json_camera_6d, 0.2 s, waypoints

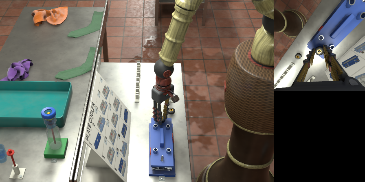R 113 118 1731, 1 76 65, -76 43 -49, 32. Base. Camera 2160, -1 -76 -65
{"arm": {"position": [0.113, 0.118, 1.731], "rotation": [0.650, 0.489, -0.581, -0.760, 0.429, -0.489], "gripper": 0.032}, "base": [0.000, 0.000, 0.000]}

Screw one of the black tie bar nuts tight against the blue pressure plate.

{"arm": {"position": [0.113, 0.119, 1.732], "rotation": [0.140, 0.644, -0.752, -0.990, 0.101, -0.098], "gripper": 0.022}, "base": [0.000, 0.000, 0.000]}
